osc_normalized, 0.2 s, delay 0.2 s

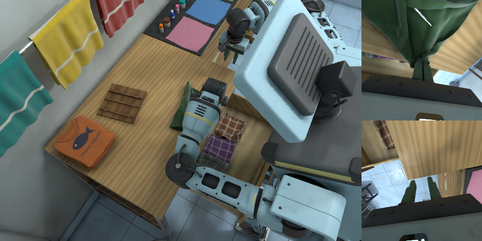R 475 -309 895, -1 0 -100, 100 0 -1, 30. L 434 -100 826, -1 -28 -96, 23 -93 27, 2. Base. Camera 263 494 1811, 24 -41 -88, -87 -48 -2

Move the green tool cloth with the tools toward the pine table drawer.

[0.000, 0.000, 0.000, 0.000, 0.000, 0.000, 0.45, 0.000, 0.006, -0.014, 0.000, 0.000, 0.000, 0.77, 0.000, 0.000, 0.000]
